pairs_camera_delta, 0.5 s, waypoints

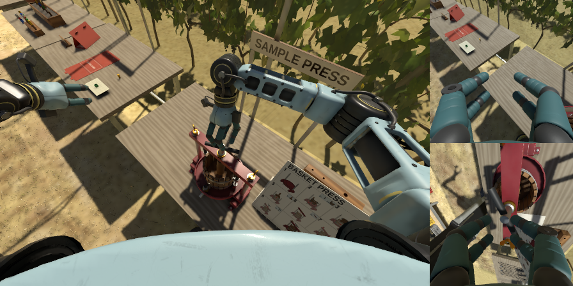R 27 -5 534, -1 78 62, 67 -46 58, 30, tips 19 -24 131, 19 23 131, -19 23 131, -19 -22 131. L -420 -147 492, -4 -32 95, 100 -4 3, 40, tips 19 28 131, 19 -28 131, -19 -28 131, -19 28 131. Base. Camera 825, 0 -52 -86

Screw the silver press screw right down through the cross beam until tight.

R: position x=-1 y=+5 z=+5 rotation rx=+19.7 ry=-19.3 rz=-22.8 grip=+1 thumb thumb_x=+0 thumb_y=+0 thumb_z=+0 index index_x=+0 index_y=+1 index_z=+0 middle middle_x=+0 middle_y=+1 middle_z=+0 ring ring_x=+0 ring_y=-1 ring_z=+0 | L: position x=+1 y=+0 z=-1 rotation rx=+0.1 ry=+0.4 rz=+0.3 grip=-1 thumb thumb_x=+0 thumb_y=-1 thumb_z=+0 index index_x=+0 index_y=+1 index_z=+0 middle middle_x=+0 middle_y=+0 middle_z=+0 ring ring_x=+0 ring_y=+0 ring_z=+0 | base forward=+0 left=+0 turn_left=+0.0
